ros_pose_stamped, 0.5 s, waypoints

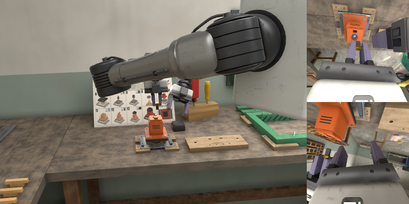R 489 -87 153, -30 63 -72, -59 -71 -38, 64. L 535 -12 198, 3 -7 -100, -67 -74 4, 15. Base. Camera -255 717 564, 70 -63 -32, -67 -74 -2
right_pose: {position: {x: 0.4894, y: -0.0865, z: 0.1531}, orientation: {x: -0.892, y: 0.252, z: 0.248, w: 0.281}}
right_gripper: {position: 0.0636}
left_pose: {position: {x: 0.5346, y: -0.0119, z: 0.1981}, orientation: {x: 0.932, y: -0.360, z: 0.025, w: 0.029}}
left_gripper: {position: 0.0147}
base: {forward: 0.0000, left: 0.0000, turn_left: 0.000}

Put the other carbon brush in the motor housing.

right_pose: {position: {x: 0.5289, y: -0.1345, z: 0.1386}, orientation: {x: -0.974, y: -0.043, z: 0.088, w: 0.205}}
right_gripper: {position: 0.0731}
left_pose: {position: {x: 0.5534, y: -0.0171, z: 0.1695}, orientation: {x: 0.948, y: -0.319, z: -0.001, w: -0.001}}
left_gripper: {position: 0.0000}
